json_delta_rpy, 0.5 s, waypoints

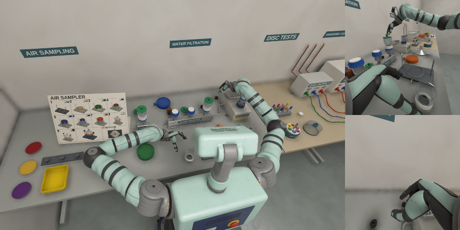R 686 -325 207, 29 47 -84, 86 -52 0, 18, tips 13 18 105, 13 61 105, 6 37 63. L 388 20 110, -47 -48 -74, -72 70 1, 81, tips 13 10 103, 18 -88 105, 3 -88 105. Base. Camera -136 251 996, 63 -20 -75, -24 -97 6

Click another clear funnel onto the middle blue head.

{"right": {"position": {"x": 0.1, "y": -0.3, "z": -0.2}, "grip": 0.23, "thumb": {"thumb_x": -0.2, "thumb_y": 0.2, "thumb_z": 0.0}, "index": {"index_x": 0.0, "index_y": -0.1, "index_z": 0.0}, "middle": {"middle_x": 0.0, "middle_y": 0.1, "middle_z": -0.4}}, "left": {"position": {"x": -33.2, "y": -37.3, "z": -34.4}, "rotation": {"roll": -0.5, "pitch": 0.2, "yaw": 0.0}, "grip": 0.93, "thumb": {"thumb_x": 0.0, "thumb_y": -4.3, "thumb_z": 2.0}, "index": {"index_x": 0.0, "index_y": 5.0, "index_z": 1.0}, "middle": {"middle_x": 0.1, "middle_y": 5.1, "middle_z": -0.1}}}
